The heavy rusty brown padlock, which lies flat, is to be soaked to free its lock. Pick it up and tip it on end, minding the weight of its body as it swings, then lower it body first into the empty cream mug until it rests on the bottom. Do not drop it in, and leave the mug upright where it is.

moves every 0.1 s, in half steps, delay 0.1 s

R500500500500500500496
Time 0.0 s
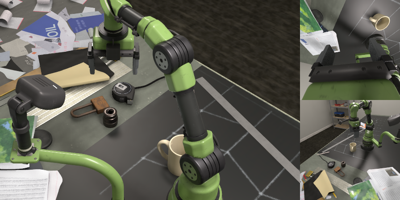C544 R485705486500600500600500503094

R495508506500506503500
R486520517501514508487
R471542536502528514500
R459562554504544521489
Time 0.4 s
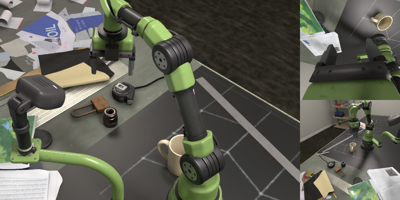C544 R483708489496600501600504496080

R447582570507556526500
R441594581511564532488
R437602585513568531500
R437606588516570531489
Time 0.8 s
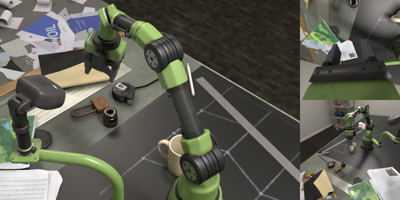C544 R475721500483598507593518467057

R439608589520570529500
R440610588523568529490
R444612586524564524500
R447616578524560522500
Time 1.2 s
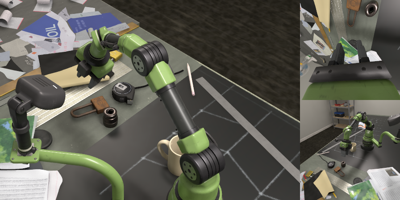C544 R463742517475592530564539434036

R457616563522548518500
R468614546517536514500
R479596529511522509500
R488572518506514505497
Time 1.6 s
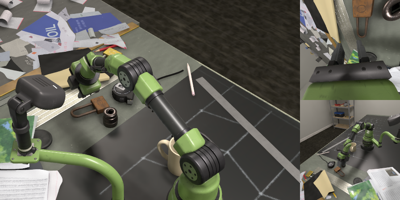C544 R457761526476586544543550425036

R494544511504508501497
hold
R499506502502500501500
hold
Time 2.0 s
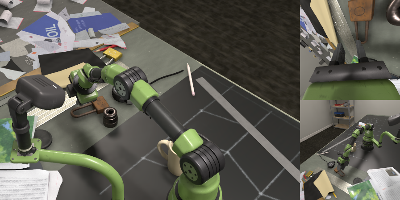C544 R456767527477585547540552425033

hold
hold
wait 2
R497514503
R497528507
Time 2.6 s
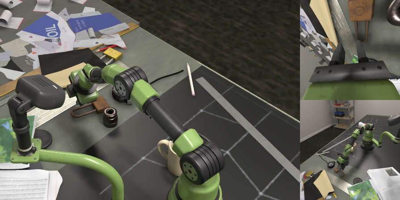C544 R456767527477585547540552425033

R496546512
R496554515502500501500
R494552513
R494544513
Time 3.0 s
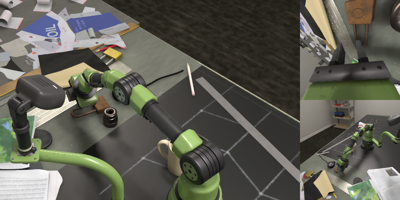C544 R456775529476585547540553425033

R494536511
R495528506500498500500
R495518496498490496500
R494510485495478493500
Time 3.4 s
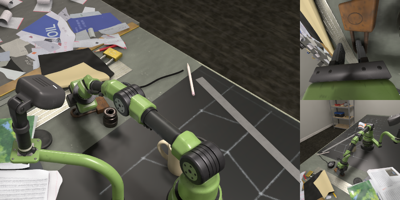C544 R455780531476585547540553425033

R493506471490462487500
R491504460487450482500
R490504448486444476500
R488504442487440472500
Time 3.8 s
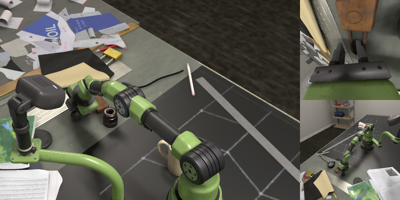C544 R454782526474589536561544434033

R488506434487440469500
R491506431485442468500
R493508425484446469500
R496508425483450471500
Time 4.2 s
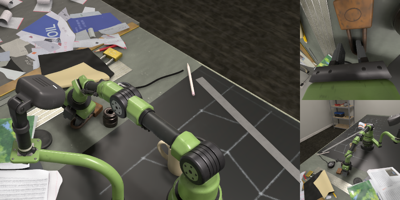C544 R452783515481596521587526458033

R497508423483456476500
R499506425485462480500
R500504433490470487500
R501500444493478492500
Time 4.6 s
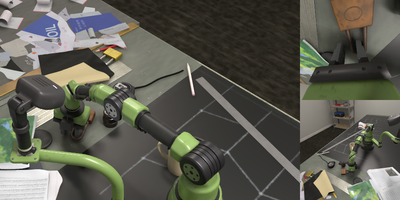C544 R451784502491599509598510480033

R503486467
R505468484497494497500
R513454487495498496500
R521450481493500492524
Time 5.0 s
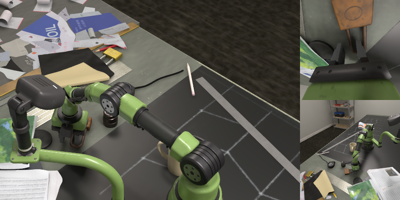C544 R452781496493600506599507488033

R527458476490500490500
R526472474490500490500
R517486483493500492500
R508494491
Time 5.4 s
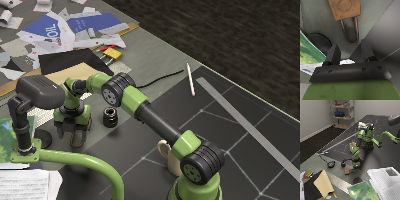C544 R456774492499600501599501488057

hold
hold
hold
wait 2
R499518502500498500500
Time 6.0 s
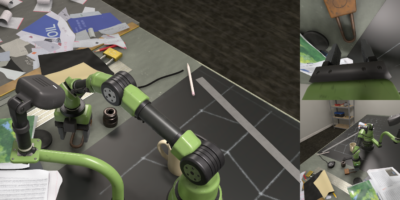C544 R457774491500600500599500488057

R497536503500496500497
R497550503500496500500
R499552502500496500497
R499544502
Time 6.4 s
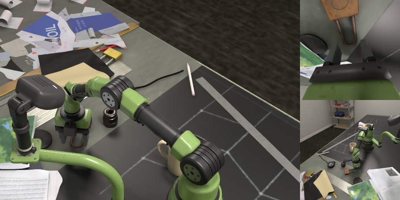C544 R456781492500600500599500490052

R500532500500500500497
R500518500
R500508500
hold
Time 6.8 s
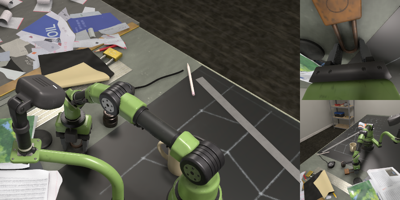C544 R456785492500600500599500490049

R500500500500500500497
R500500500
R500500500500500500497
hold
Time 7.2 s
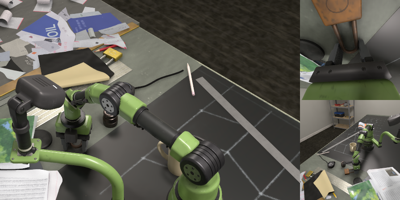C544 R456785492500600500599500490043

R500500500500500500497
hold
R500500500500500500497
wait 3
R499492502
R500484503
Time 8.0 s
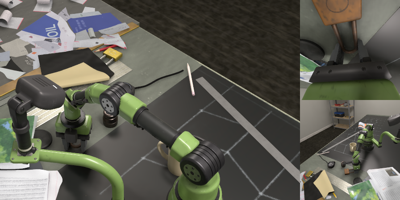C544 R456785492500600500599500490040

R499470507
R501460511
R502452517
R504448524
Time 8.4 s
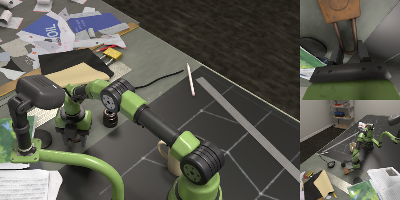C544 R456779493500600500599500490040

R503452528
R503458531
R502468527
R501478521
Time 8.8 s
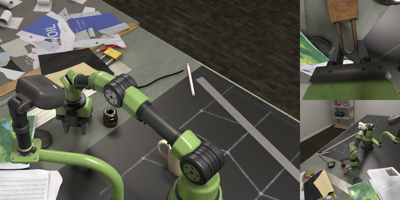C544 R457771498500600500599500490040

hold
hold
hold
hold
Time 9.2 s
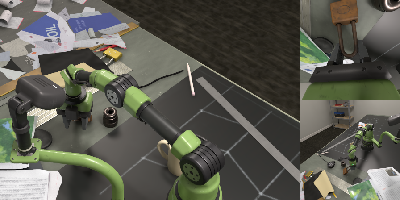C544 R457770500500600500599500489040

R505490494489498501490
R508482486475498503490
R516470474459500506490
R520464465448500507500
R525456456444500506500
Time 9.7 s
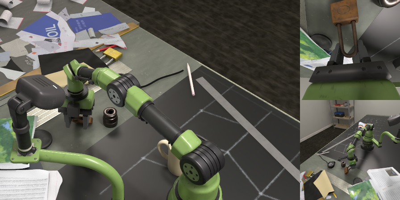C544 R459767497498599483599500490039

R530448453443500508500
R535426456445500507500
R541404461448500507500
R553386466451500504500
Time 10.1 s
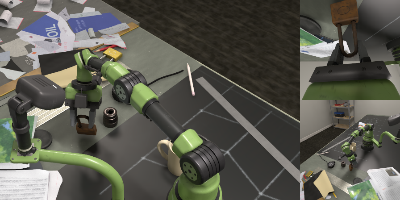C544 R464757489494587451599501490039

R569382465453500504500
R589400466463500504500
R604426466475500503500
R620448465484498500500
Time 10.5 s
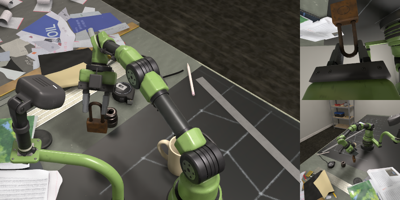C544 R476739484492572431599501489039

R633458465490498500500
R640466466
R644476464
R644486464
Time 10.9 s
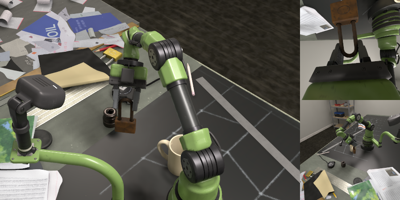C544 R499732478491568427599501489039

R642492463
R632496467
R615498472
R590498477
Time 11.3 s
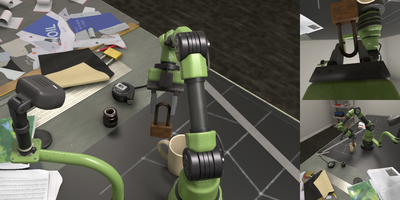C544 R522731473491568427599501489039

R565500483
R539500490
hold
R507498498
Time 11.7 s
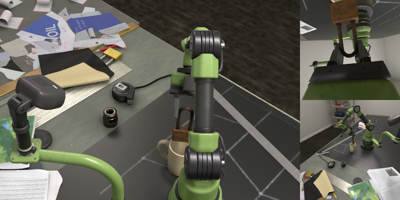C544 R533731470492568427599501489039

hold
hold
hold
R497514503501500498500
R496530505503500500500
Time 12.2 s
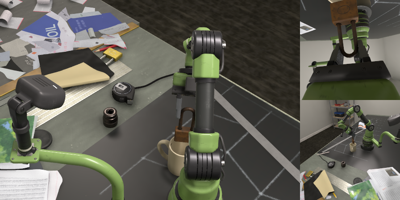C544 R533731470492568427599501490039

R496546505
R497556503
R500566503
R502574501
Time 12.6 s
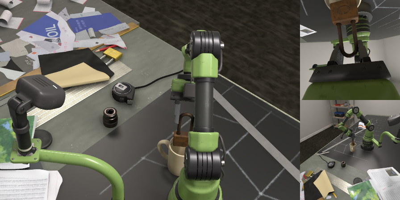C544 R533738471492569428599501490039

R502578501
R500578500
R500566500
R499550502
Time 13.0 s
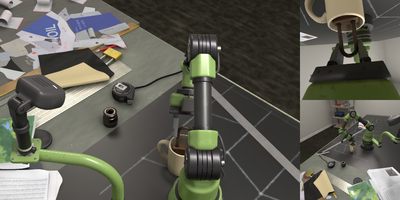C544 R533753471492569428599501490039

R499528502
hold
hold
hold
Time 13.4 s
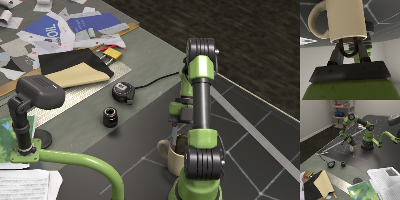C544 R532758471492569428599501490039

hold
R500502500
R502506501
R502510501
R500512500
R500512500
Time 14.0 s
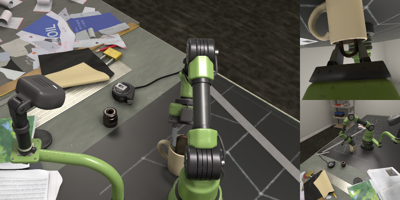C544 R533759471492569428599501490039

R500498500
hold
hold
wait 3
R500500500500500500510
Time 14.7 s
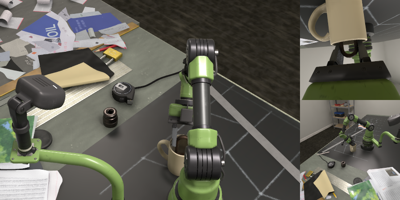C544 R533759471492569428599501490039

R500500500500500500506
hold
hold
R500494500
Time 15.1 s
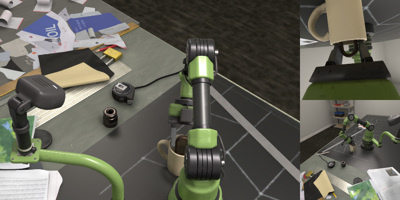C544 R533759471492569428599500490045

R500476500
R500450503
R501422511
R504404524
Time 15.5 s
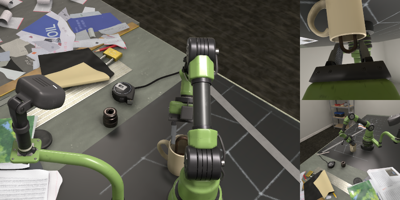C544 R533754471492569428599501490045

R505396542
R506402551500500500530
R505422548
R504446534
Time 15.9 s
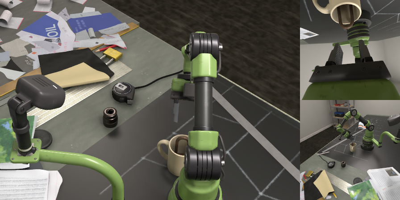C544 R533737478492569428599501490064

R502470520
hold
hold
hold
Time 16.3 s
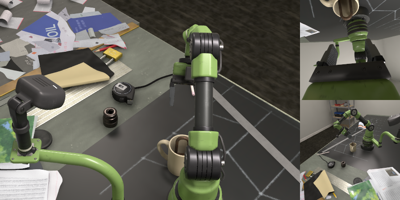C544 R534732482492569428599501490075

hold
hold
hold
hold
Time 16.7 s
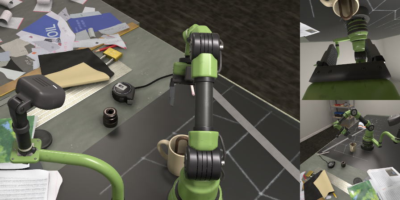C544 R534732482492569428599501490075

hold
hold
hold
